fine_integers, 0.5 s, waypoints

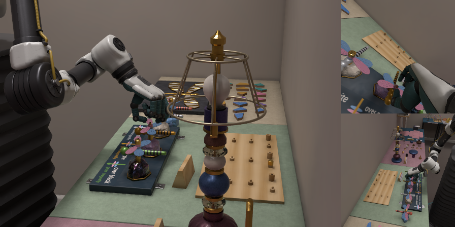R 208 -403 99, -9 -5 -99, 23 -97 2, 12, tips 17 28 106, 18 66 108, 7 44 74, -10 40 66, -22 40 59. Base. Camera -899 -967 526, 87 40 -30, 41 -91 0
20816,-40291,9857,30809,3617,-1552,1195,1727,2777,10634,1759,6578,10784,651,4364,7385,-972,4039,6574,-2183,3958,5895,0,0,0

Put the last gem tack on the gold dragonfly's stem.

25426,-47577,12305,31128,2247,-1065,1254,1724,2744,10636,1758,6609,10781,650,4376,7387,-975,4013,6551,-2083,3860,6002,4,0,2
